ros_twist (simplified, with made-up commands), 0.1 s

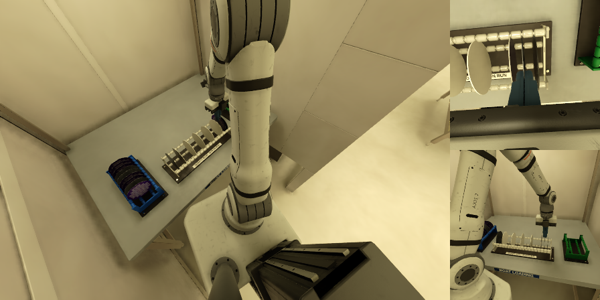R 489 -106 139, 0 0 -100, 34 -94 0, 0. Camera -14 118 682, 48 -25 -84, -46 -89 0

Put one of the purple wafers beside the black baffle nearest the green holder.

twist: {linear: {x: 0.001, y: 0.000, z: -0.029}, angular: {x: 0.00, y: 0.01, z: 0.09}}
gripper: {position: 0.000}
